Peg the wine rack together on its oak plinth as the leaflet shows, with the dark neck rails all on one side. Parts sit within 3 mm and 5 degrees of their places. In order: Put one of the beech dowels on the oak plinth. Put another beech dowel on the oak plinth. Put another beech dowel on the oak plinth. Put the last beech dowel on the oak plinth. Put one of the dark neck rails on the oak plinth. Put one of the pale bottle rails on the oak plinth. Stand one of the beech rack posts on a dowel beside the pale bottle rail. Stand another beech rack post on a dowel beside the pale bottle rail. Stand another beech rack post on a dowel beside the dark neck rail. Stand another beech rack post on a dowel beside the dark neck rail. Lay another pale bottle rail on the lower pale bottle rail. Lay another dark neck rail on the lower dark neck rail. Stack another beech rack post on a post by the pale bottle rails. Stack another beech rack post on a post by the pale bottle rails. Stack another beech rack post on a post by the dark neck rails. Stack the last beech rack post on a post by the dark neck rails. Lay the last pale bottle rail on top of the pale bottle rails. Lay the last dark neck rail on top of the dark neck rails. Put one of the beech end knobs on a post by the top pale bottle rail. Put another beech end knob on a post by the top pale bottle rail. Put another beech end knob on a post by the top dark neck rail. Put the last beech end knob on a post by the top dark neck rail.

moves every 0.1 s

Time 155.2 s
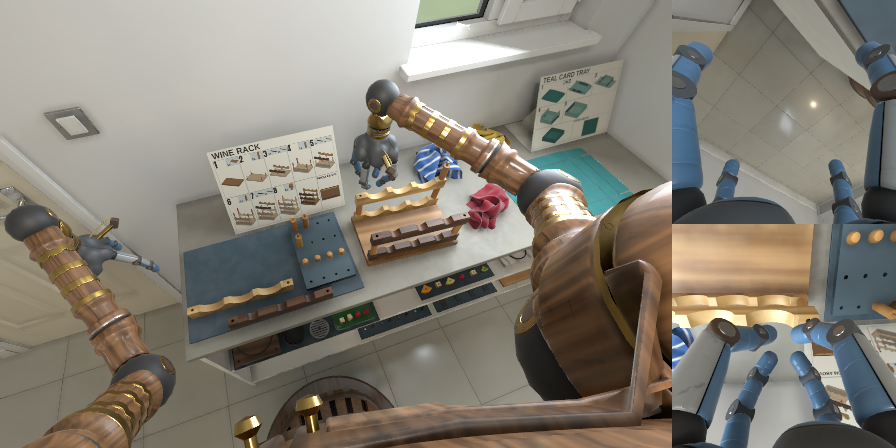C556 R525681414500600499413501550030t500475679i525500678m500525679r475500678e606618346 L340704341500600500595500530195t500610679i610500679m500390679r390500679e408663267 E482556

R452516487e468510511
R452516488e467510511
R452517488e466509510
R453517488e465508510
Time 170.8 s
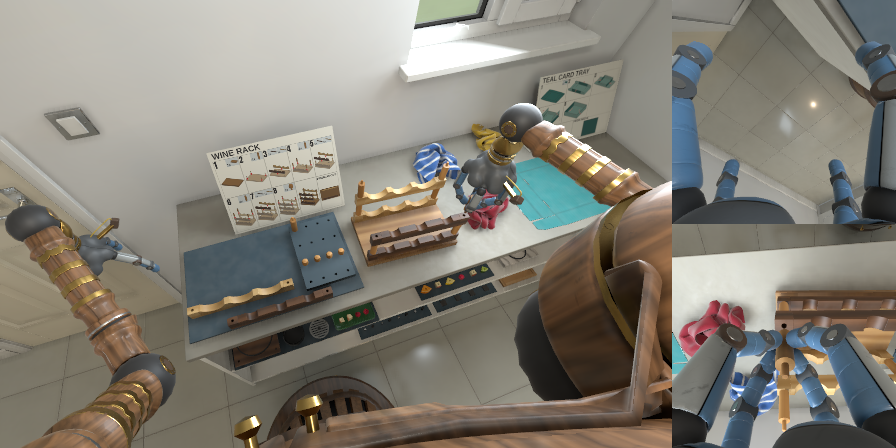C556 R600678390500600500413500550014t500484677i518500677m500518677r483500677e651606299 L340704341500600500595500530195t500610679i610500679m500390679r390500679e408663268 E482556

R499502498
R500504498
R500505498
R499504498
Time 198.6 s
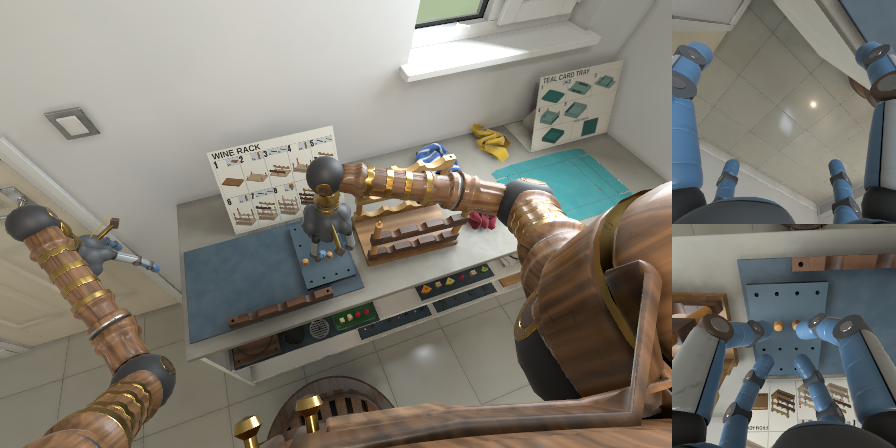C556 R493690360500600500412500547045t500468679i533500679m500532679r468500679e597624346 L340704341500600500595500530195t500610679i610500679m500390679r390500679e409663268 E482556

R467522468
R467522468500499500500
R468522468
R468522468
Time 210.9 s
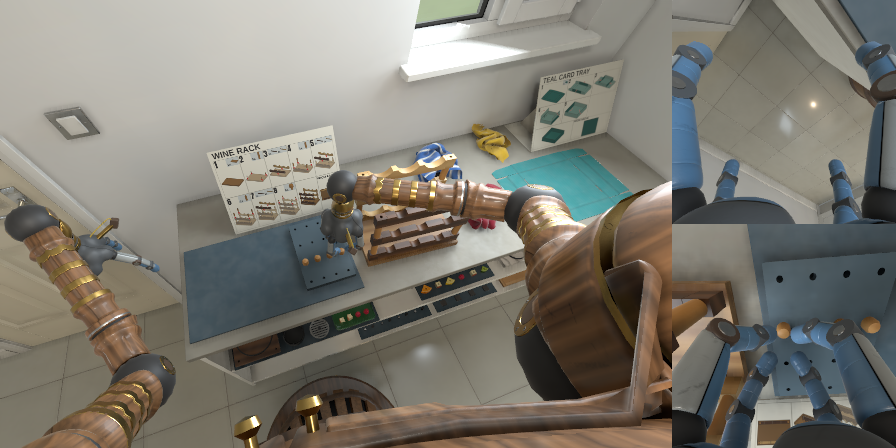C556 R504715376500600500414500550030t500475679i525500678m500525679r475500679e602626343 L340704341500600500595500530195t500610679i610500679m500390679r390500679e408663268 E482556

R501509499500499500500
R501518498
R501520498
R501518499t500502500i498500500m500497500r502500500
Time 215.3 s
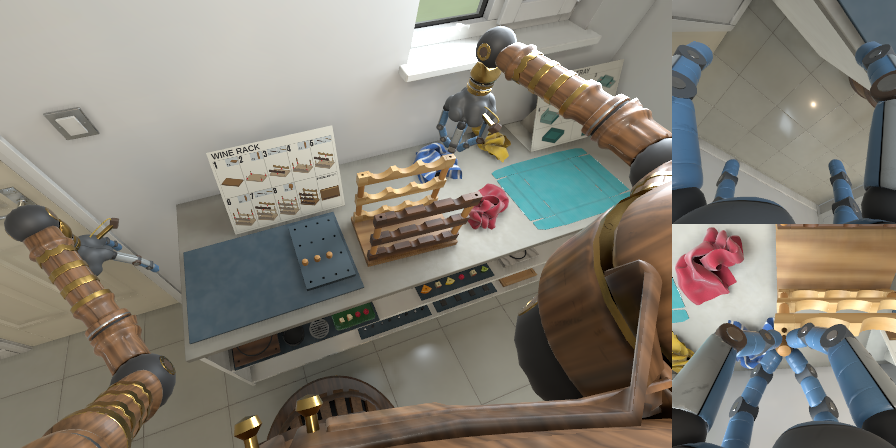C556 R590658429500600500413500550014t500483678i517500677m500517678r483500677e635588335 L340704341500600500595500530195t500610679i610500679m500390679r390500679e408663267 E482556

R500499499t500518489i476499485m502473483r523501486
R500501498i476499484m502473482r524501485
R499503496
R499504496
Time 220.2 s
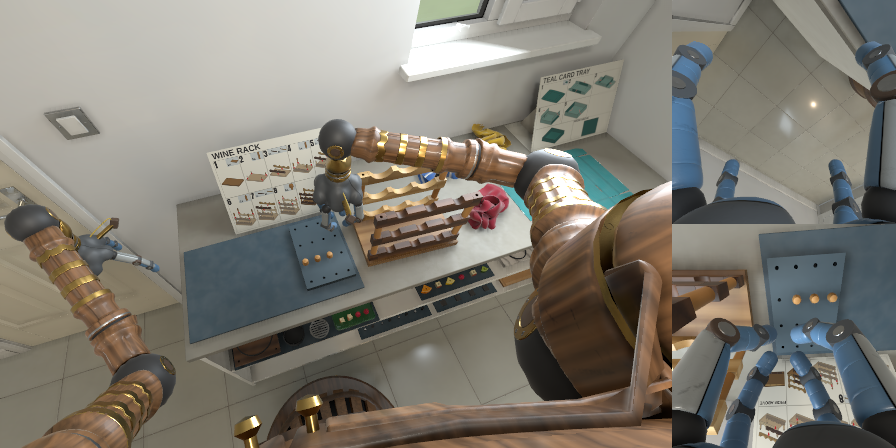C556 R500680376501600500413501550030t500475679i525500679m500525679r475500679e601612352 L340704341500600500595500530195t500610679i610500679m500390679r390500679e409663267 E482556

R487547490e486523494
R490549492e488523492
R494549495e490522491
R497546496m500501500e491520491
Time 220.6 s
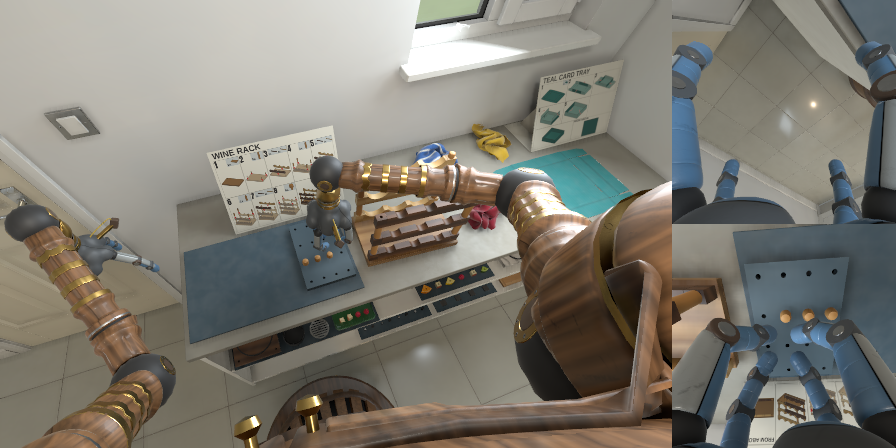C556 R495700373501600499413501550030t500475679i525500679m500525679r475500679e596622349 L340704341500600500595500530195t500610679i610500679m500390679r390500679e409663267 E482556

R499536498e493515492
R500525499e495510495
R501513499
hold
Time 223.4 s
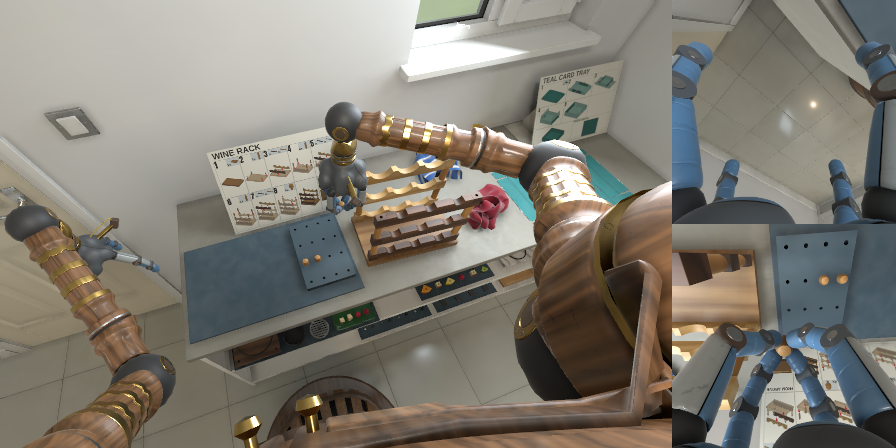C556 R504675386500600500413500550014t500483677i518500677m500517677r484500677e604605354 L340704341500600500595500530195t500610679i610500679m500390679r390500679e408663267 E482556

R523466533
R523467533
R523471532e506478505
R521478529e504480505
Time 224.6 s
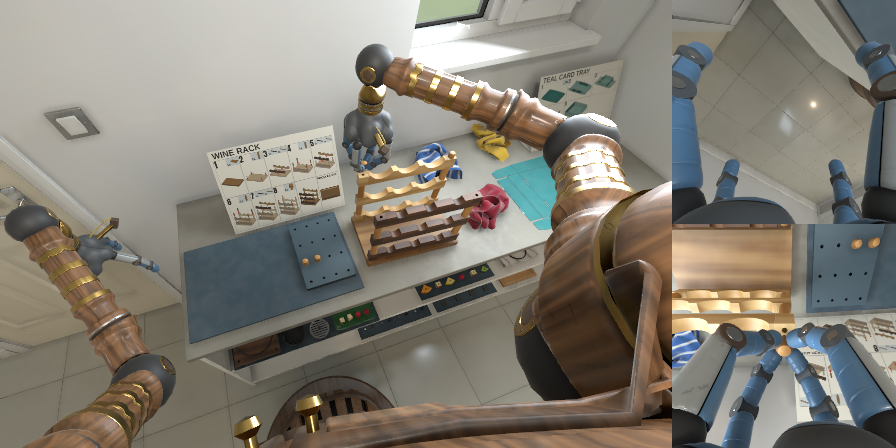C556 R520658410500600500413500550014t500483677i518500677m500517677r484500677e609594355 L340704341500600500595500530195t500610679i610500679m500390679r390500679e408663267 E482556

R500504497
R500505497
R500504497
R500504497
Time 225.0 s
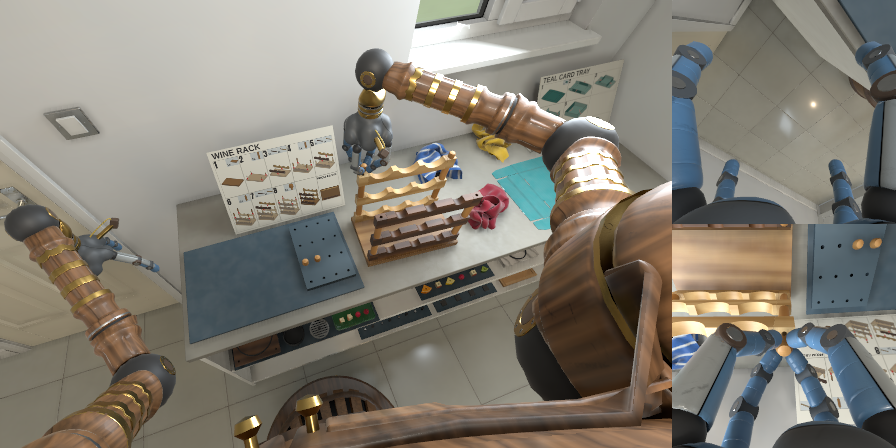C556 R520660409500600500413500550014t500483677i518500677m500517677r484500677e609595355 L340704341500600500595500530195t500610679i610500679m500390679r390500679e408663267 E482556

R500504498
R500504499i474498483m501474483r526500483
R500504499
R500504499
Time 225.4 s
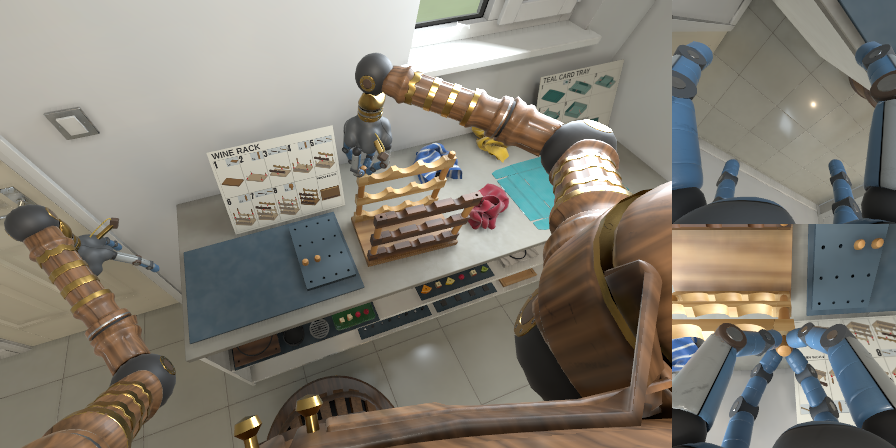C556 R520662409500600500413500550014t500483677i518500677m500517677r484500677e609596355 L340704341500600500595500530195t500610679i610500679m500390679r390500679e408663267 E482556

R500504499
R500504499
R500504499
R500504499
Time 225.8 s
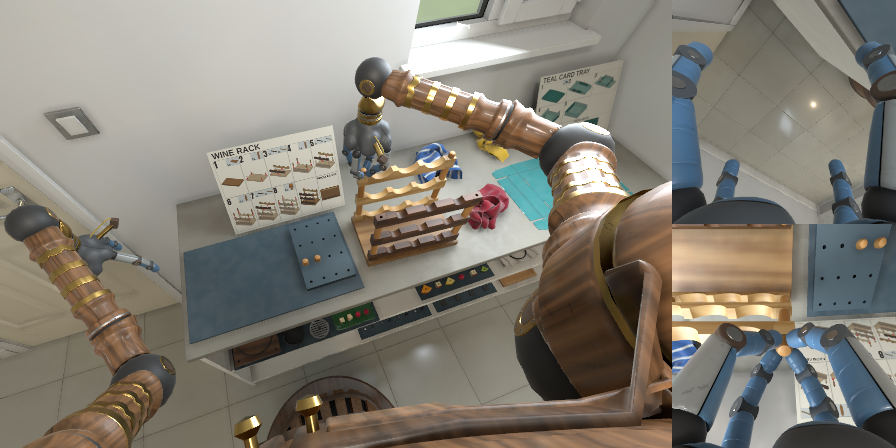C556 R520664409500600500413500550014t500483677i518500677m500517677r484500677e609597354 L340704341500600500595500530195t500610679i610500679m500390679r390500679e408663267 E482556

R499504498
R499502498
hold
R500502499
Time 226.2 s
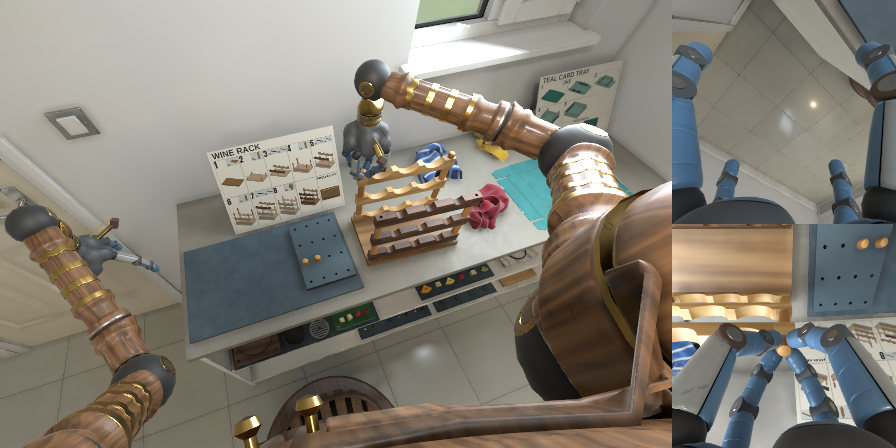C556 R520665410500600500413500550014t500483677i518500677m500517677r484500677e609598354 L340704341500600500595500530195t500610679i610500679m500390679r390500679e408663268 E482556

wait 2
R500501499t500516491i477498486m501478486r523500486
Rt500507497i490499495m500490495r510500495
Rt500499500i501500500m500501500r499500500
R500501498t500499500
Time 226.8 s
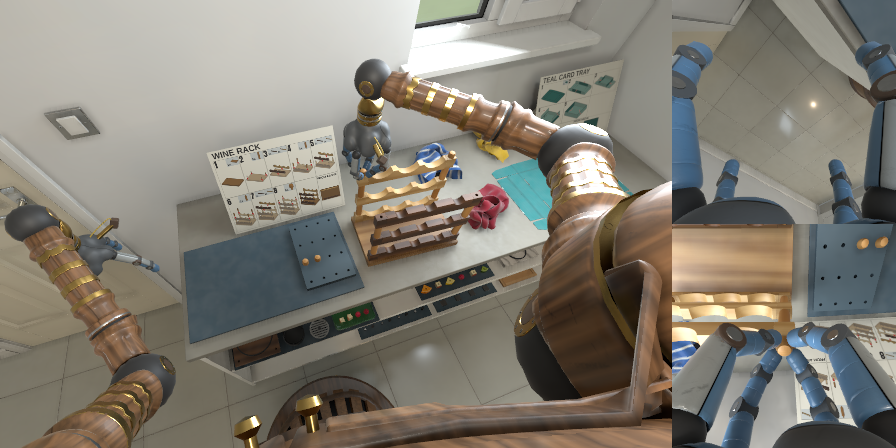C556 R520665410500600500413500550017t500482678i519500678m500519678r482500678e609598354 L340704341500600500595500530195t500610679i610500679m500390679r390500679e408663268 E482556

Rt500498500i501500500m500501500r499500500
Rt500498500i502500500m500502500r498500500
Rt500496500i504500500m500503500r496500500
R500499498t500496500m500504500
R500490498t500496500i504500500m500504500r496500500
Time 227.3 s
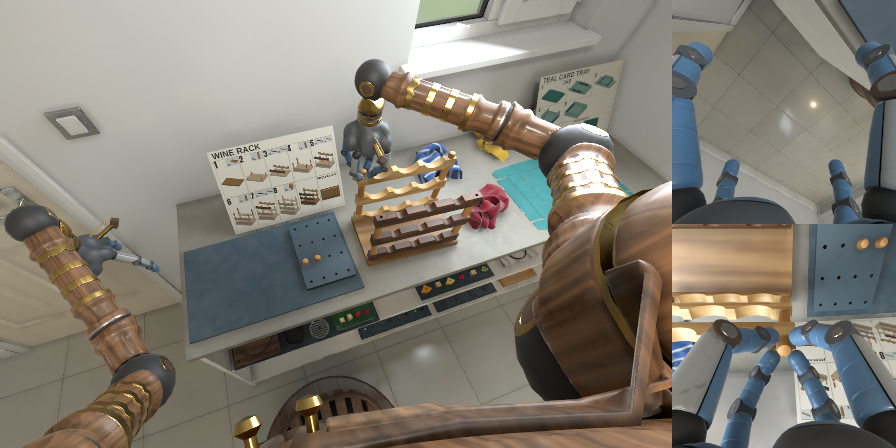C556 R520665409500600500413500550024t500478678i523500678m500522678r479500678e609598354 L340704341500600500595500530195t500610679i610500679m500390679r390500679e408663267 E482556

R499479498i501500500m500502500e498489505
R497472495t500499501i501500501m500501501r498500501e499484506
R493472491t500499501i501500501m500501501r498500501
R486486484t500499501m500501501r498500501
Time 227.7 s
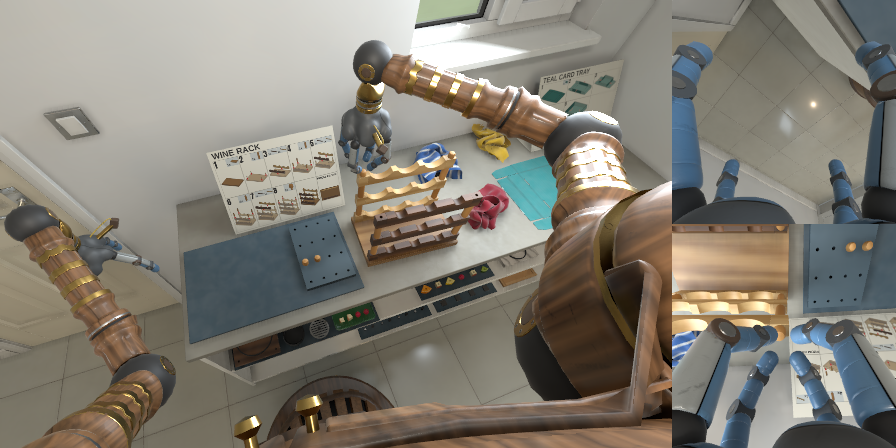C556 R519655408500600500413500550028t500476678i524500678m500524678r476500678e609593356 L340704341500600500595500530195t500610679i610500679m500390679r390500679e408663267 E482556

R481504478m500501500
R478521473
R476532472t500499500i501500500m500501500
R476536471e485521500
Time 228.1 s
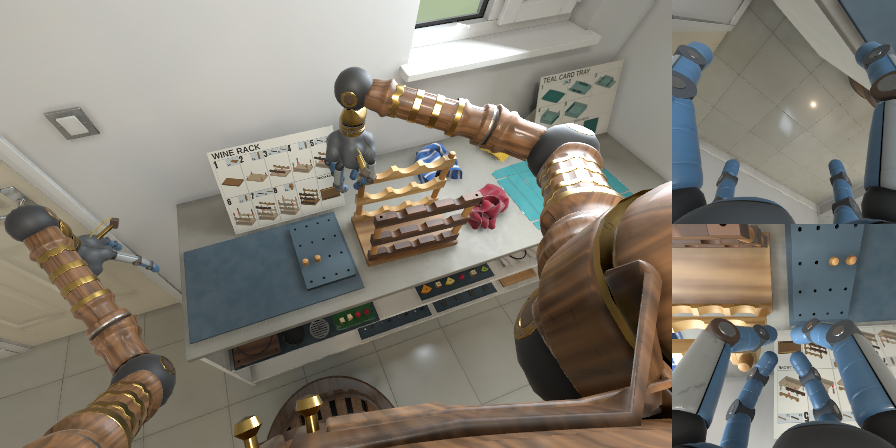C556 R509662397500600500413500550029t500475678i524500678m500525678r475500679e605599356 L340704341500600500595500530195t500610679i610500679m500390679r390500679e408663267 E482556

R476537471e486521499
R477537472e484523498
R477538473e482524498
R477538473e482524497
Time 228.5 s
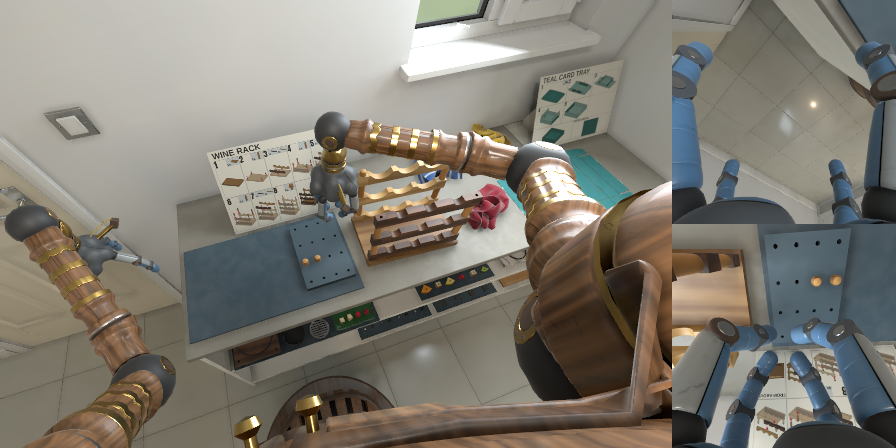C556 R497682384500600500413500550030t500475678i525500678m500525678r475500679e598609355 L340704341500600500595500530195t500610679i610500679m500390679r390500679e408663267 E482556

R478539473e481525496
R479539474e481524495
R481540476e482524493
R483542479e483523492
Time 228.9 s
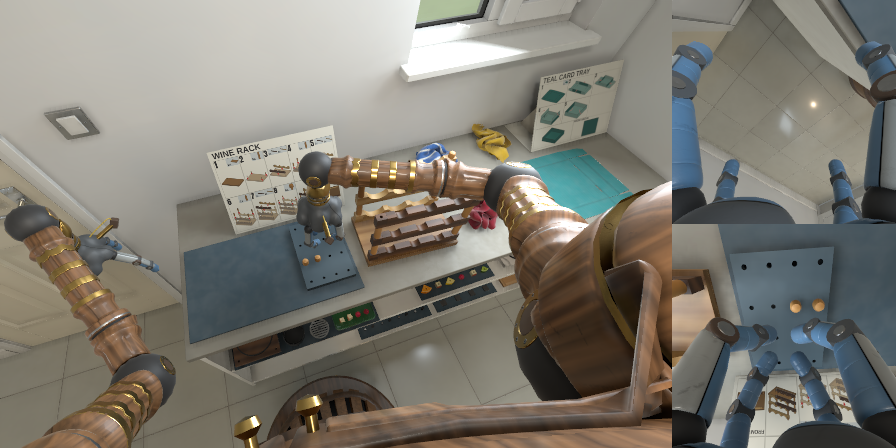C556 R489698374500600500413500550030t500475678i525500678m500525678r475500679e591620353 L340704341500600500595500530195t500610679i610500679m500390679r390500679e409663267 E482556

R486542482e484521492
R491534488e488516493
R497524494e494511495
R500512498
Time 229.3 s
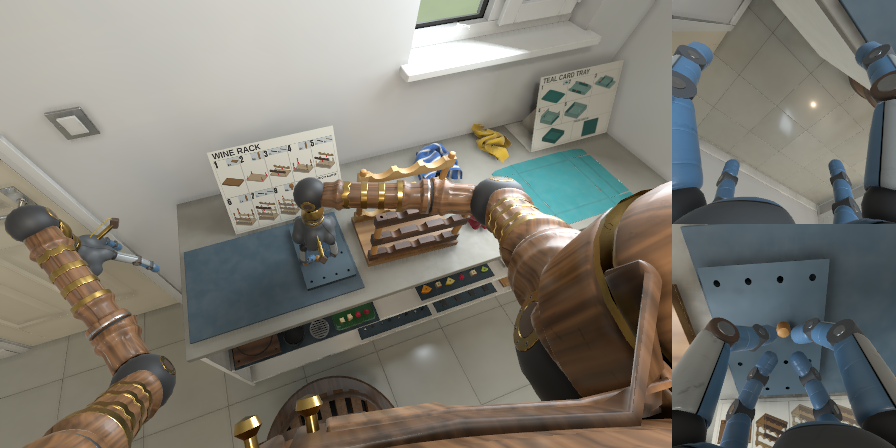C556 R485714369501600500413500550030t500475678i525500678m500525678r475500679e586627350 L340704341500600500595500530195t500610679i610500679m500390679r390500679e409663267 E482556

hold
R501499499
hold
R501501499
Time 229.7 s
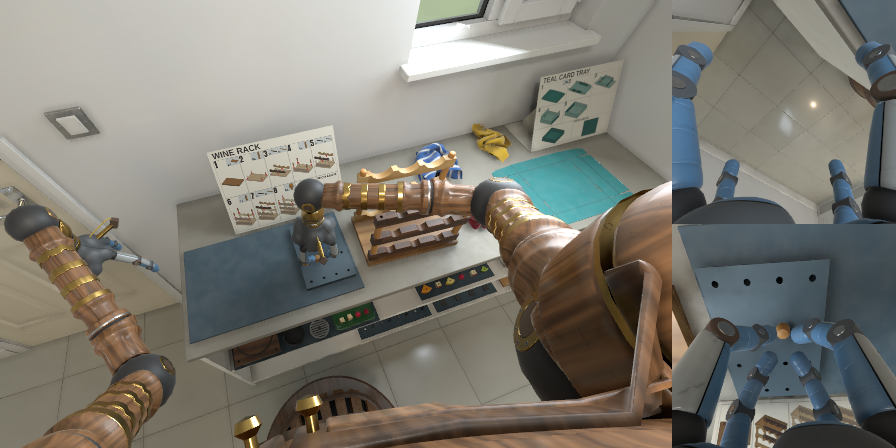C556 R484714369500600500413500550030t500475678i525500678m500525678r475500679e586627349 L340704341500600500595500530195t500610679i610500679m500390679r390500679e409663268 E482556

R501509500
R501517500
R501520499
R501519498t500502500i498500500m500498500r502500500
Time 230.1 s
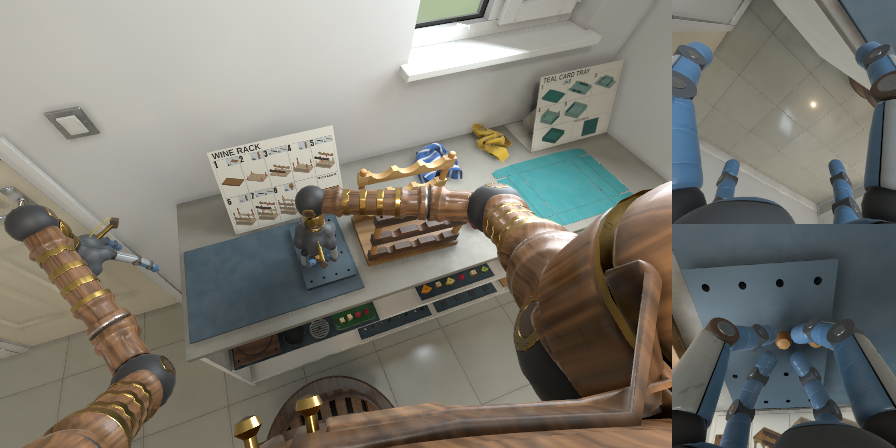C556 R485721369500600500413500550030t500475678i525500678m500525678r475500679e585630348 L340704341500600500595500530195t500610679i610500679m500390679r390500679e409663268 E482556

R501512499500501500500t500508500i493500500m500496500r504500500
R501504500t500504500i496500500r504500500
Rt500504500i496500500m500496500r504500500
Rt500504500i496500500m500496500r504500500
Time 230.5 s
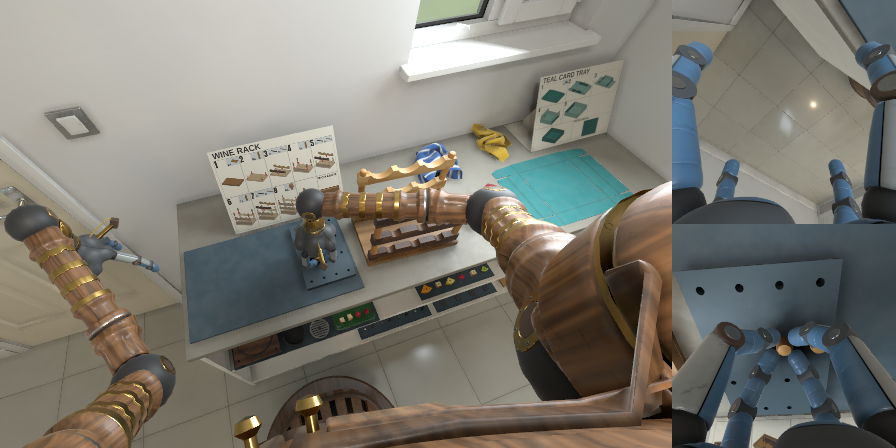C556 R485724369500600500414500550021t500480678i521500679m500521678r479500679e584631347 L340704341500600500595500530195t500610679i610500679m500390679r390500679e409663268 E482556

Rm500496500r504500500
R501499499t500500499i499500500m500499500r501500500
R501490499t500507495i489500493m500489493r511500493
R501477499t500510494i485500491m500485491r515500491e503490507
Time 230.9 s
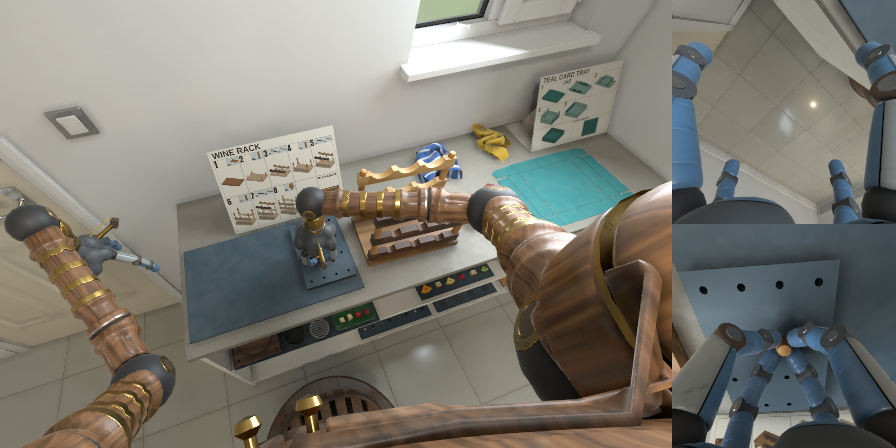C556 R485721369500600500414500550016t500482678i518500678m500518678r482500678e585631347 L340704341500600500595500530195t500610679i610500679m500390679r390500679e409663268 E482556

R503462499t500513493i481500489m500481489r518500489e506484510
R505452499t500518489i474500483m500475484r525501484e509481510
R510449500t500518489i473499482m501473483r526501483e512480509
R516450500e516480507
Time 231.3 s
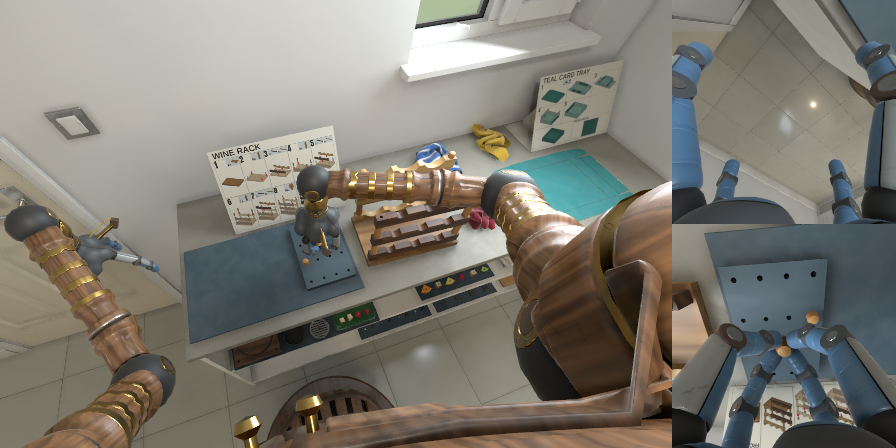C556 R488700369500600501414500550014t500483677i517500677m500517677r483500677e590623351 L340704341500600500595500530195t500610679i610500679m500390679r390500679e409663268 E482556

R522452500e520479505
R527454501e524479502
R532458501e527480498
R535461501e530480495
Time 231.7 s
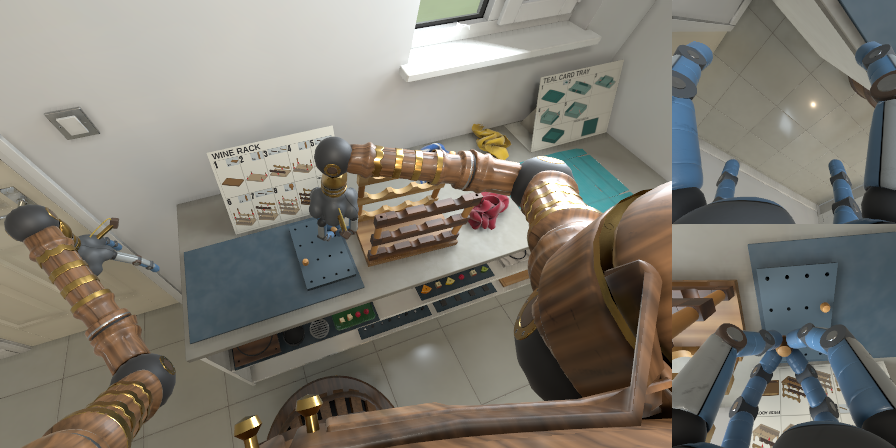C556 R500681370500600501414499550014t500483677i517500677m500517677r483500677e601614351 L340704341500600500595500530195t500610679i610500679m500390679r390500679e409663267 E482556

R537462501e531479494
R538462501
R538463502
R538464501
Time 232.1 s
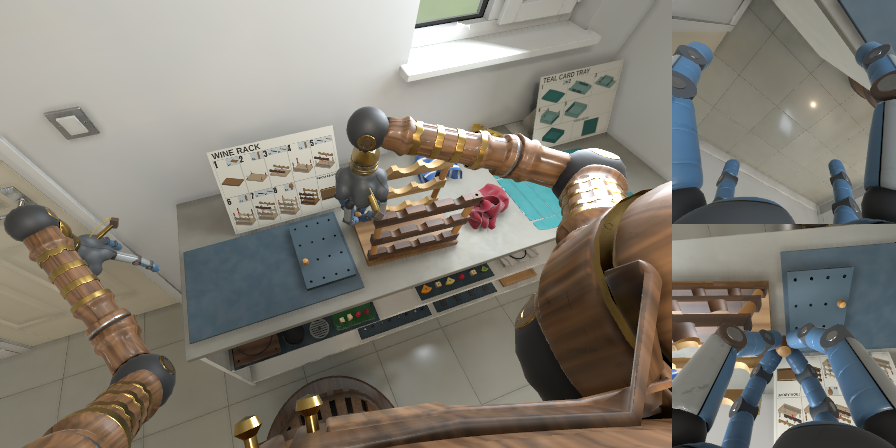C556 R517664371500600501414499550014t500483677i517500677m500517677r483500677e616605346 L340704341500600500595500530195t500610679i610500679m500390679r390500679e408663268 E482556

R537469500
R534476501
R524490500e518490489
R514502500
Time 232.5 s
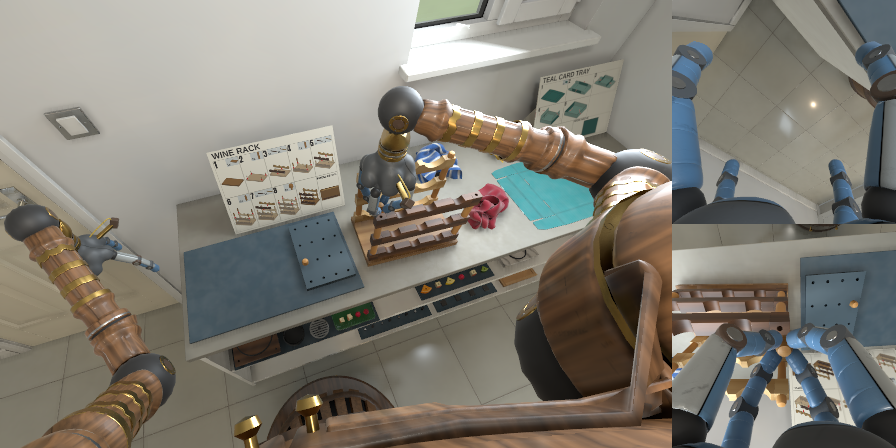C556 R529657372500600500414500550014t500483677i517500677m500517677r483500677e627599340 L340704341500600500595500530195t500610679i610500679m500390679r390500679e408663268 E482556

R506504500
hold
hold
R500499498
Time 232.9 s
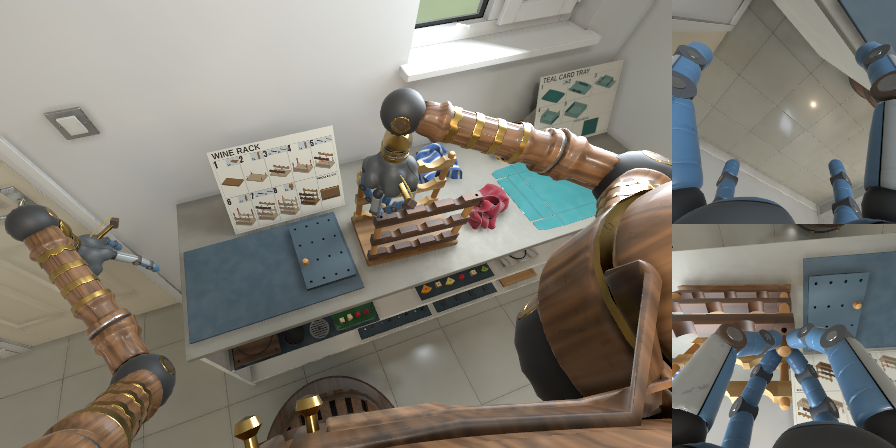C556 R530658372500600500414500550014t500483677i517500677m500517677r483500677e628599339 L340704341500600500595500530195t500610679i610500679m500390679r390500679e408663268 E482556

hold
hold
R500501498
R500503498
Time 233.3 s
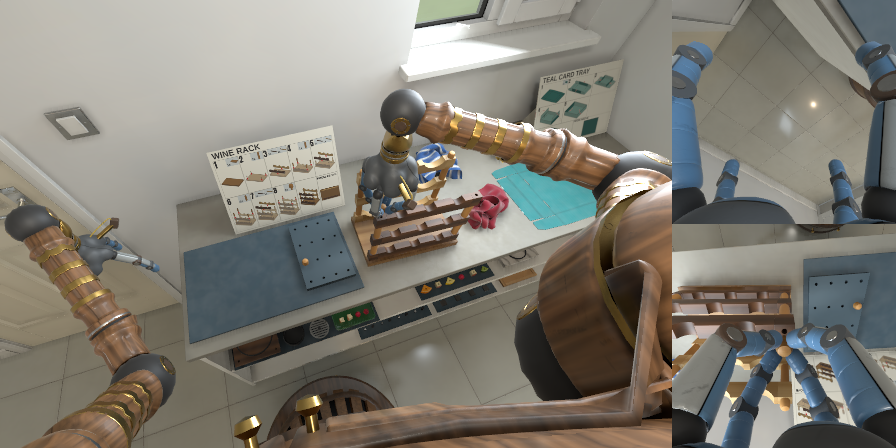C556 R530658371500600500414500550014t500483677i517500677m500517677r483500677e628599339 L340704341500600500595500530195t500610679i610500679m500390679r390500679e408663268 E482556

R500504497
R500504496
R500504497
R500504498
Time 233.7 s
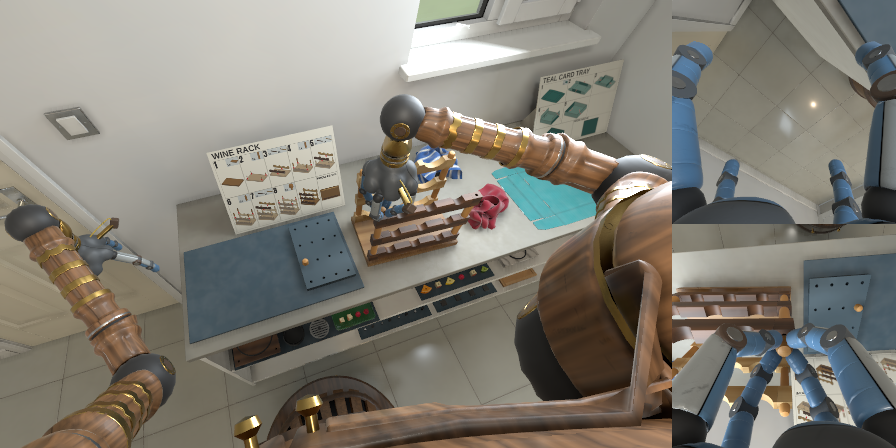C556 R531661371500600500414500550014t500483677i517500677m500517677r483500677e629601338 L340704341500600500595500530195t500610679i610500679m500390679r390500679e408663268 E482556

R500504499
R500504499
R500504499i473498482m502474483
R500504499
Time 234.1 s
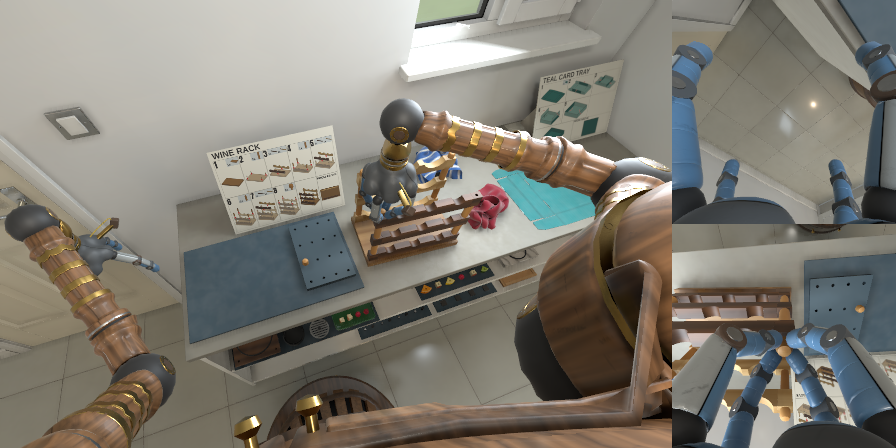C556 R531663371500600500414500550014t500483677i517500677m500517677r483500677e629602337 L340704341500600500595500530195t500610679i610500679m500390679r390500679e408663268 E482556

R499504499
R499504498
R500505498
R500504499
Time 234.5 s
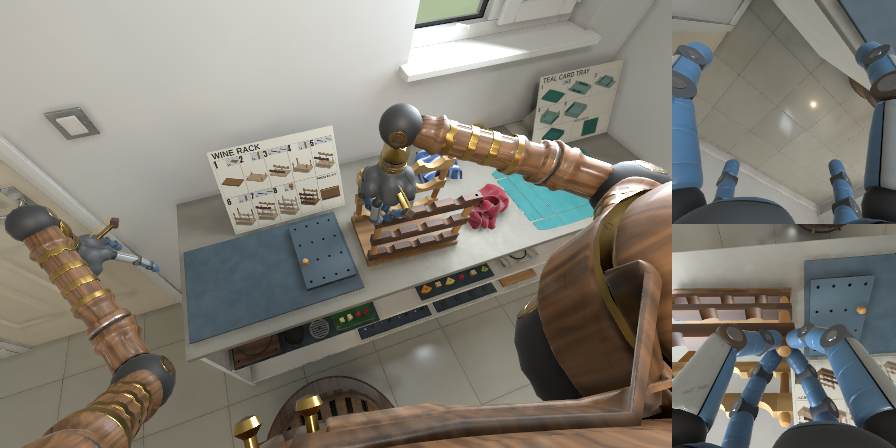C556 R531665371500600500414500550014t500483677i517500677m500517677r483500677e629603337 L340704341500600500595500530195t500610679i610500679m500390679r390500679e408663268 E482556

R500503499
hold
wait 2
R500501499t500509495i486499492m501486492r514500492
Rt500499500i499500500m500499500r501500500
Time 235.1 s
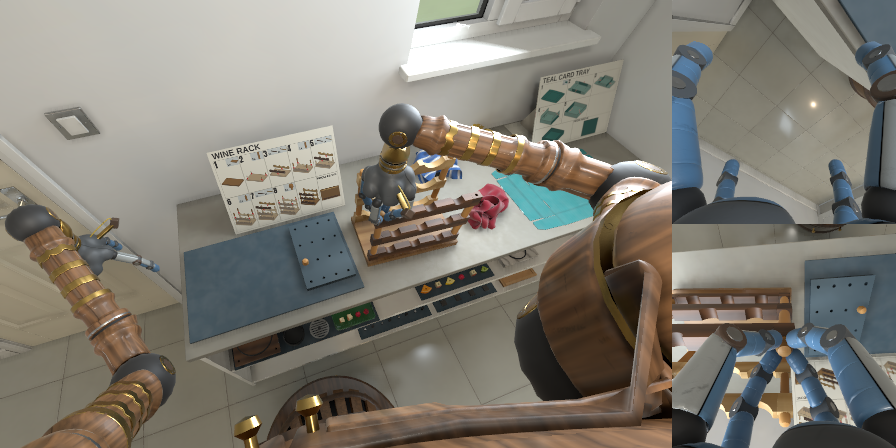C556 R531665371500600500414500550015t500483678i518500678m500518678r483500678e628603337 L340704341500600500595500530195t500610679i610500679m500390679r390500679e408663268 E482556

Ri501500500m500501500r499500500
Rt500499500i501500500m500501500r499500500
Rt500498500i502500500m500502500r498500500
Rt500497500i503500500m500503500r497500500
Rt500496500i504500500m500504500r496500500
R500499499t500496500i504500500m500504500r496500500
R500490499i504500500m500504500r496500500
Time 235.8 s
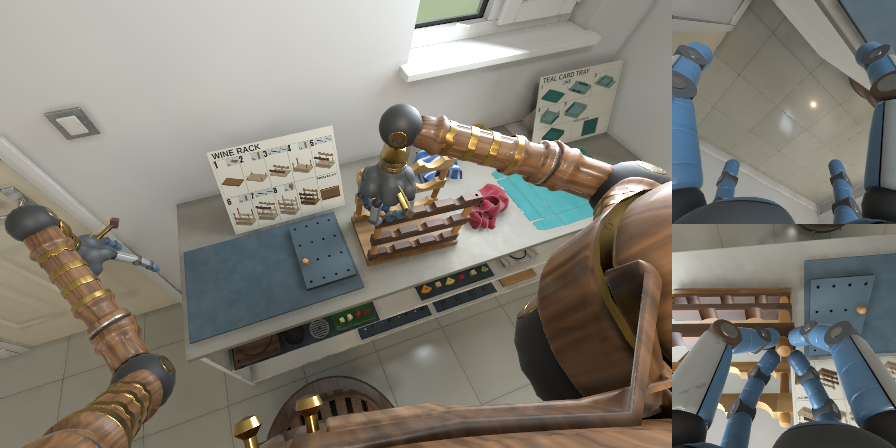C556 R531665371500600500414500550024t500478677i522500677m500522677r479500677e628603337 L340704341500600500595500530195t500610679i610500679m500390679r390500679e408663268 E482556

R499480498i502500500m500502500r498500500
R494477498t500499501i501500501m500501501r498500501
R487482497t500499501i501500501
R476496497t500499501i501500501m500501501e480498519
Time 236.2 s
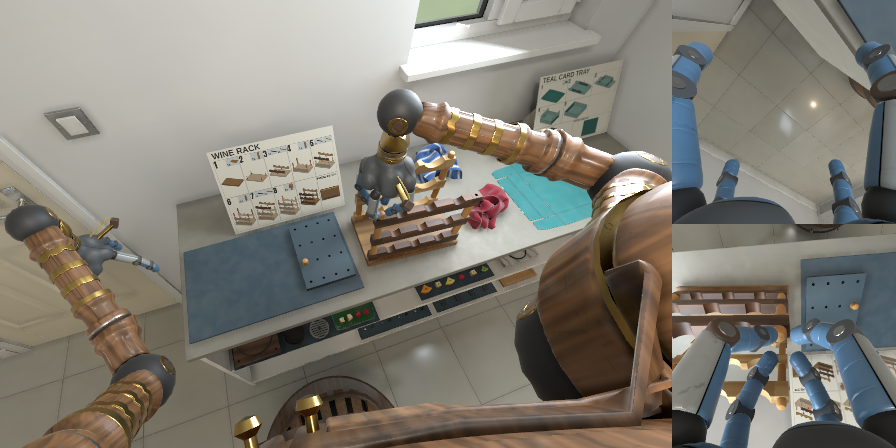C556 R528657371500600500414500550028t500476678i524500678m500524678r476500678e626600340 L340704341500600500595500530195t500610679i610500679m500390679r390500679e408663268 E482556

R466511496t500499501r499500501e472505522
R461523496500499500500
R460529495
R461531494
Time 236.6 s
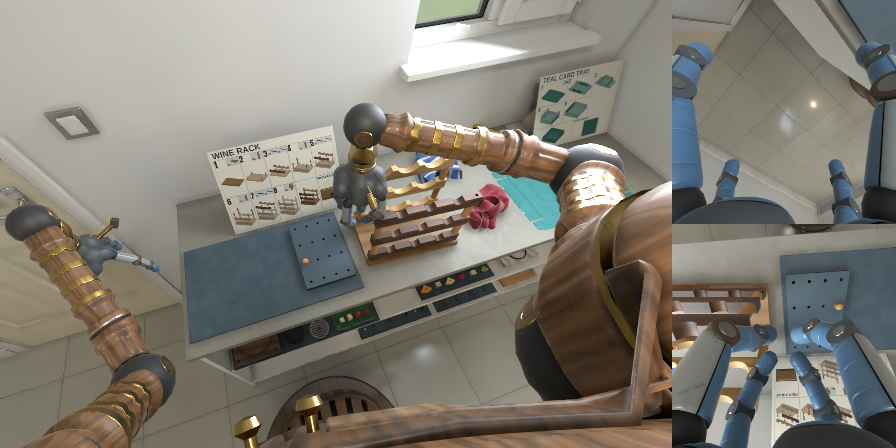C556 R514664369501600499413501550030t500475679i525500678m500525678r475500679e613605349 L340704341500600500595500530195t500610679i610500679m500390679r390500679e408663268 E482556

R462532494
R463532494
R463533495e466517509
R464534496e466516507
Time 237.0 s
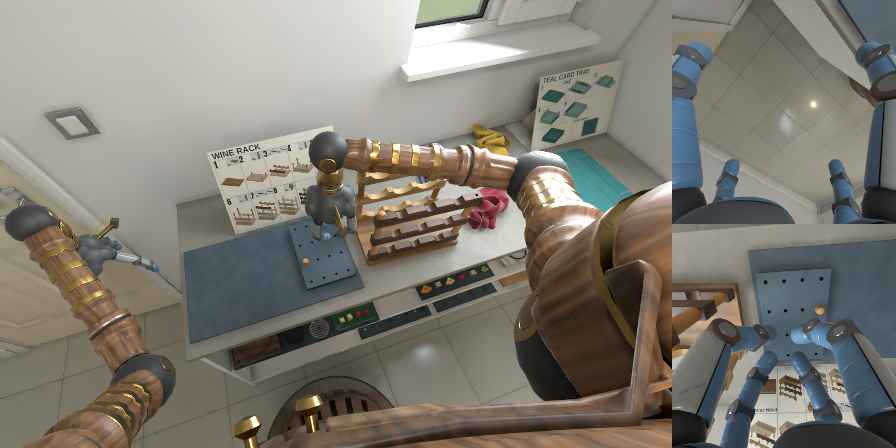C556 R497679367501600499413501550030t500475679i525500678m500525678r475500679e597613354 L340704341500600500595500530195t500610679i610500679m500390679r390500679e408663267 E482556

R465536496e467518504
R468538496e469519501
R471540496e471520498
R477542496e476519495
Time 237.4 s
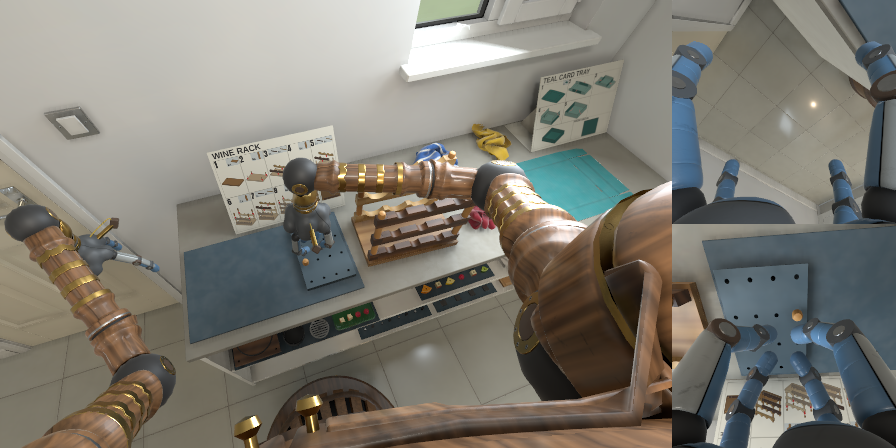C556 R480698366501600499413501550030t500475679i525500678m500525678r475500679e583621354 L340704341500600500595500530195t500610679i610500679m500390679r390500679e409663267 E482556

R483542497e481518494
R491534498e488514494
R497524499
R500512500
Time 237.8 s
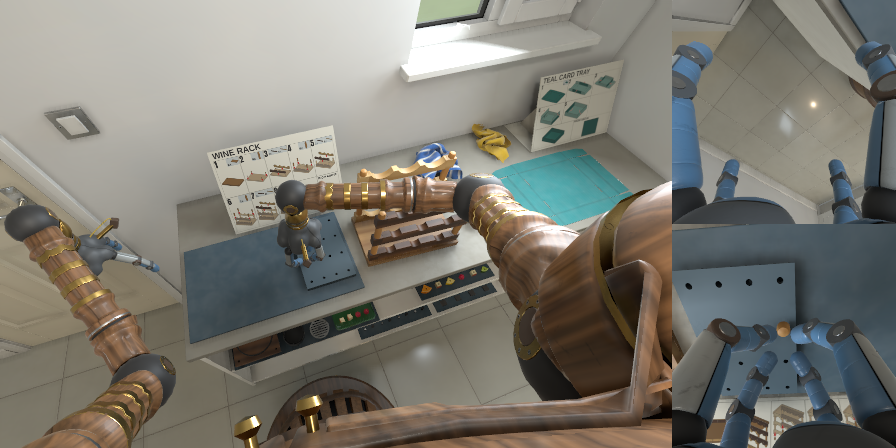C556 R475712365501600499413501550030t500475679i525500678m500525678r475500679e577628352 L340704341500600500595500530195t500610679i610500679m500390679r390500679e409663267 E482556

hold
hold
hold
R501509499
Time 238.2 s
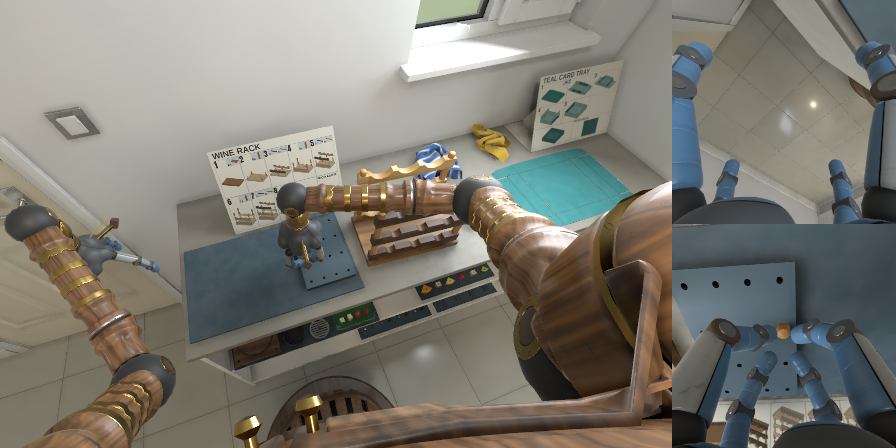C556 R475714365500600500413500550030t500475679i525500678m500525678r475500679e577628352 L340704341500600500595500530195t500610679i610500679m500390679r390500679e409663268 E482556

R501519500500500501500
R501521499
R502518499t500503500i498500501m500498501r503500500
R501512499t500505500i496500501m500493501r505500500
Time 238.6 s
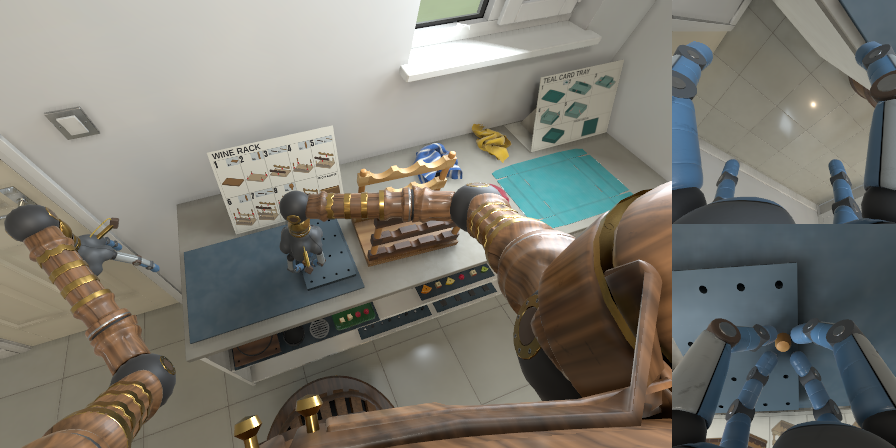C556 R475722365500600499413500550030t500475679i525500678m500525678r475500679e576632349 L340704341500600500595500530195t500610679i610500679m500390679r390500679e409663267 E482556

Rt500506500i495500500m500495500r505500500
R501501499t500505500i494500500m500494500r505500500
Rt500504500i494500500m500496500r505500500
Rt500507496i489500494m500488494r511500494
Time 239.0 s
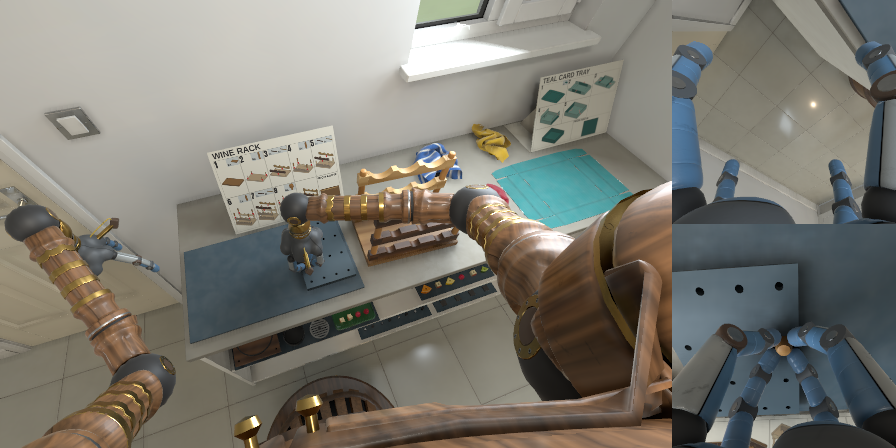C556 R475724366499600500413500550018t500481680i519500680m500519680r480500679e576632349 L340704341500600500595500530195t500610679i610500679m500390679r390500679e409663268 E482556

R501500500t500514491i480500487m500478486r521500487
R501490500t500514490i480500486r521500486e499494505
R501476499t500512492i484500489m500481488r518501489e502489508
R502461499t500514492i482500489m500480488r519501488e504486510
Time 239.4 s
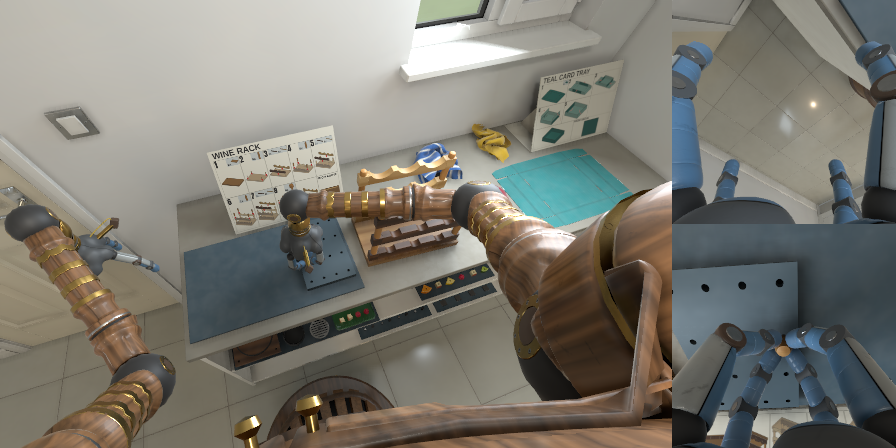C556 R475719365499600500413500550014t500483678i517500677m500517678r482499678e577630350 L340704341500600500595500530195t500610679i610500679m500390679r390500679e409663267 E482556

R504452500t500516490i478500486m500476484r523501485e506482511
R507448500t500518489i476500484m500474482r525501483e507480511
R509447501m500473482r526501483e509479511
R513449502t500519489i475501484e511479510
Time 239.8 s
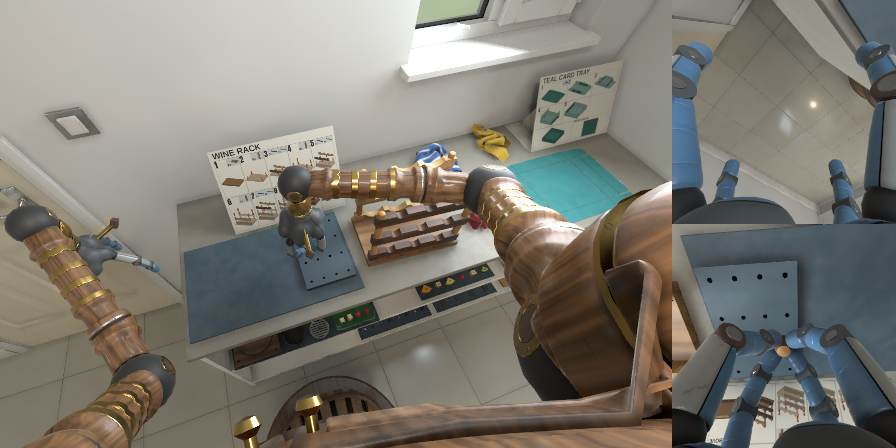C556 R477700366499600500413499550014t500483678i517499677m500517678r483499677e582622355 L340704341500600500595500530195t500610679i610500679m500390679r390500679e409663268 E482556

R517450503r526501482e513478509
R522451504
R527454504
R532458505
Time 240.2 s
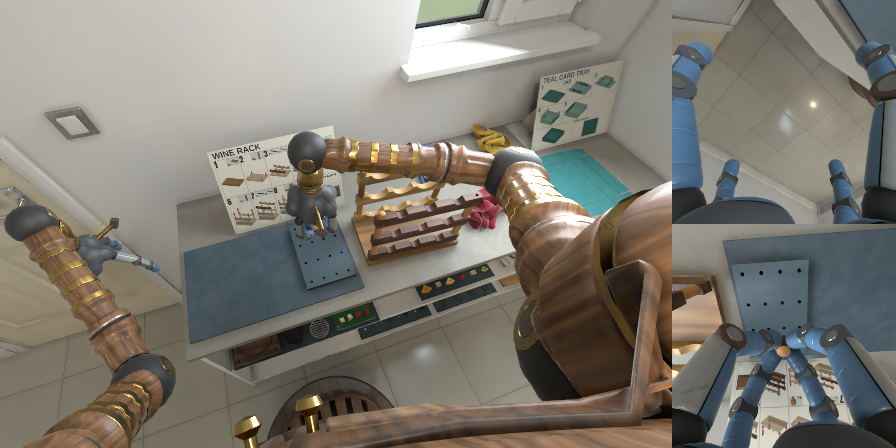C556 R486676368499600500413499550014t500483678i517500677m500517678r483499677e591612357 L340704341500600500595500530195t500610679i610500679m500390679r390500679e409663267 E482556

R536461507
R541466508t500518489i476500485r525500484e533479494
R545471508e537475492
R547476509e541465491
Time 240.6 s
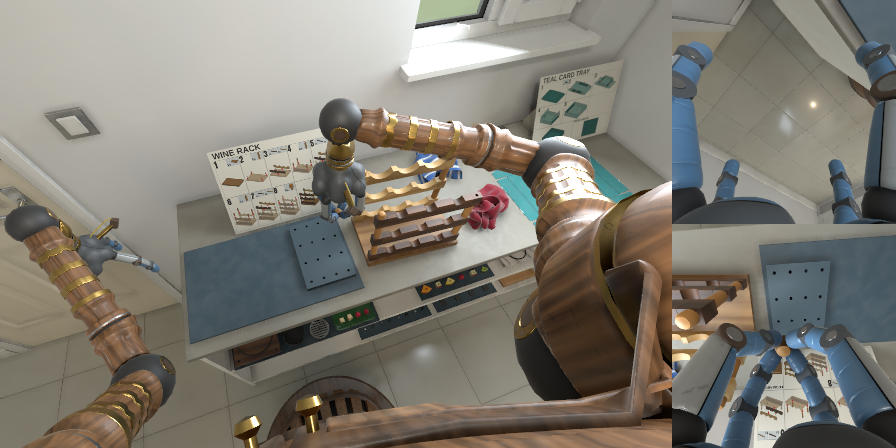C556 R504661371499600500413499550014t500483678i517500677m500517678r483499677e607603354 L340704341500600500595500530195t500610679i610500679m500390679r390500679e408663267 E482556

R549481509e540467487
R551485509e540479479
R551489509e538488474
R552492509
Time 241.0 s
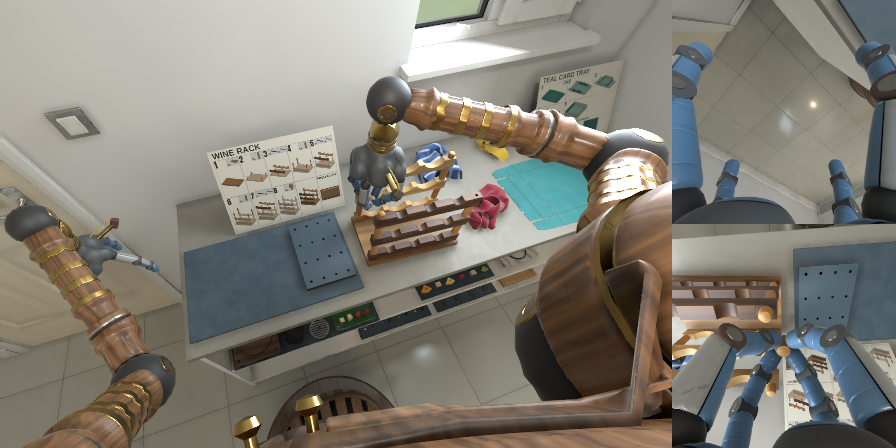C556 R526654376499600500413499550014t500483678i517500677m500517678r483499677e625593344 L340704341500600500595500530195t500610679i610500679m500390679r390500679e408663267 E482556

R552495509
R551497509
R551499509e527492471
R551499509e525492471
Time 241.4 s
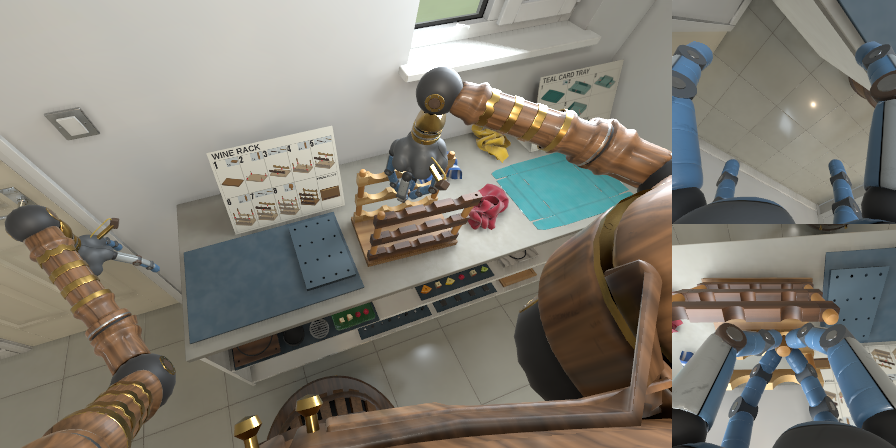C556 R546653380499600500413499550014t500483678i517500677m500517678r483499677e640591329 L340704341500600500595500530195t500610679i610500679m500390679r390500679e408663268 E482556

R551499509e522493472
R551499509e519493473
R551500509e517494474
R550501509i477500486m499474483e514496476
